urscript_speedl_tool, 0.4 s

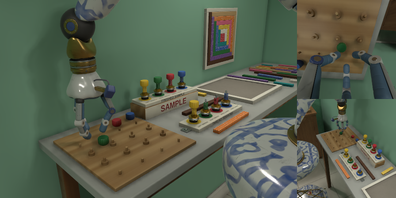R -154 264 569, 1 100 1, -95 1 -30, 35, tips 0 -26 147, 22 12 147, -22 13 147. Base. Camera 314, -1 32 95, 100 4 0

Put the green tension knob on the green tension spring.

speedl(in_tool([0.033, -0.055, -0.001, -0.01, 0.00, -0.65]), a=5)
rq_move(192)
set_thumb([0.000, 0.000, 0.000])
set_index([0.000, 0.000, 0.000])
set_middle([0.000, 0.000, 0.000])
set_base([0.000, 0.000, 0.000])
